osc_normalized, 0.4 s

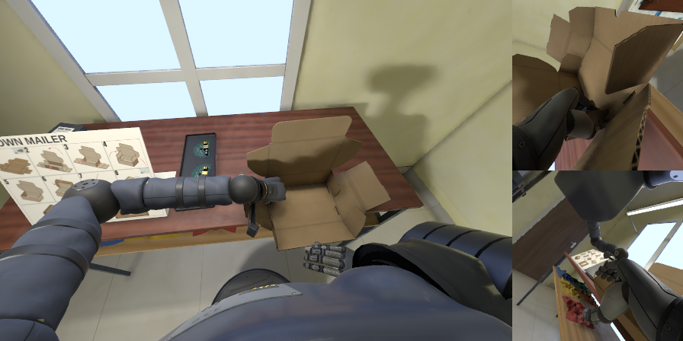R 144 -199 850, 44 66 -61, 23 57 79, 72, tips 15 3 124, 21 90 125, 4 90 125, -12 91 122, -27 89 109. L 390 -147 840, 43 1 -90, 14 99 8, 0, tips 15 -39 124, 20 -51 126, 3 -49 124, -12 -48 120, -27 -48 108. Base. Head -16 54. Camera 117 -19 1408, 57 -16 -81, -28 -96 0

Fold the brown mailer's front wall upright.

[0.097, 0.238, -0.302, -0.029, -0.068, -0.282, -0.49, 0.000, 0.000, 0.000, 0.000, 0.000, 0.000, 0.000, 0.000, 0.000, 0.000, 0.000, 0.000, 0.000, 0.000, 0.000, 0.000, 0.000, 0.000, 0.000, 0.000, 0.000, 1.00, 0.000, 0.000, 0.000, 0.000, 0.000, 0.000, 0.000, 0.000, 0.000, 0.000, 0.000, 0.000, 0.000, 0.000, 0.000, 0.000, 0.000, 0.000, 0.000, 0.000]
